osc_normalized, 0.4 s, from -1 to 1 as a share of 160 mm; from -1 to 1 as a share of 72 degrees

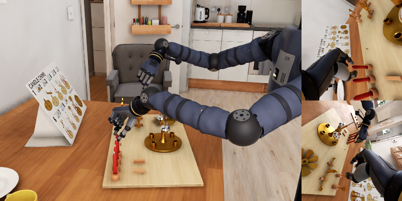R 626 -236 186, 43 3 -90, 8 99 7, 19, tips 15 23 124, 15 70 126, 6 43 74, -10 40 66, -21 39 60. L 711 75 108, 45 15 -88, -44 90 -7, 13, tips 15 -27 124, 15 -66 126, 7 -43 74, -10 -40 66, -21 -39 59. Base. Camera 582 1019 592, 1 -94 -35, -100 -1 1

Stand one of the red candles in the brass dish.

[0.002, -0.001, -0.002, 0.000, 0.000, 0.000, 0.60, 0.000, 0.000, 0.000, 0.000, 0.000, 0.000, 0.000, 0.000, 0.000, 0.000, 0.000, 0.000, 0.000, 0.000, 0.000, 0.000, -0.004, -0.056, 0.000, 0.000, 0.000, 0.80, 0.000, -0.006, -0.006, 0.000, 0.002, 0.000, 0.000, 0.000, 0.000, 0.000, 0.000, 0.000, 0.000, 0.000, 0.000, 0.000, 0.000, 0.000]
